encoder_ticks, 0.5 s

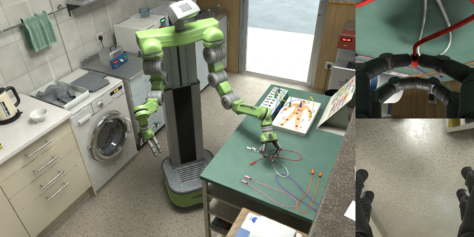R joints 26 -37 94 56 116 154 60, 397 -343 911, -2 3 -100, 87 48 0, 126, tips 18 -74 147, 18 74 147, -18 74 147, -18 -74 147. L joints 15 10 28 69 40 -84 -91, 692 294 862, 64 -10 -76, 17 99 2, 6, tips 18 11 130, 18 -12 130, -18 -5 131, -18 5 131. Torso joints 682. Base. Camera 1850 -468 2111, -80 17 -57, 27 96 -9
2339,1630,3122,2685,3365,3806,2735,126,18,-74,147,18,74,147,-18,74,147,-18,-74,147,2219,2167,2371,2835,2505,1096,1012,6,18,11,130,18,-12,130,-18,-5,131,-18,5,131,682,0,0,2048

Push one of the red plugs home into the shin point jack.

2340,1630,3118,2688,3367,3803,2736,126,18,-74,147,18,74,147,-18,74,147,-18,-74,147,2268,2219,2428,2796,2582,715,1139,0,18,1,124,18,3,121,-18,11,120,-18,-13,119,684,0,0,2048
